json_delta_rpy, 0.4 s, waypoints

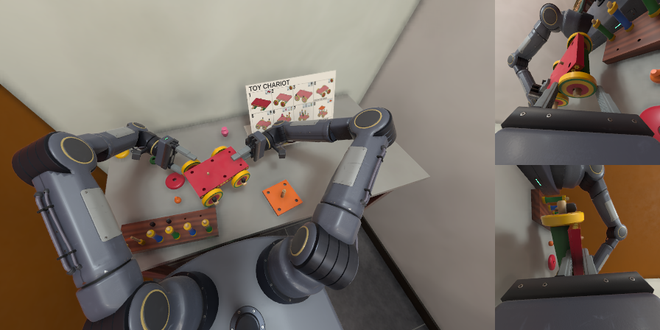R 425 -94 141, -35 94 -1, -3 0 100, 17. L 456 65 124, -65 -71 -28, -14 47 -87, 72. Base. Camera 43 -22 669, 54 -17 -82, -29 -96 0

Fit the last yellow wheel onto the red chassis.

{"right": {"position": {"x": 0.1, "y": 0.3, "z": 1.6}, "rotation": {"roll": 1.1, "pitch": 0.4, "yaw": 0.0}, "grip": 0.07}, "left": {"position": {"x": -8.4, "y": -3.4, "z": 0.0}, "rotation": {"roll": 0.0, "pitch": -0.1, "yaw": 0.0}, "grip": 0.55}, "base": {"forward": 0.1, "left": -0.1, "turn_left": 0.0}}
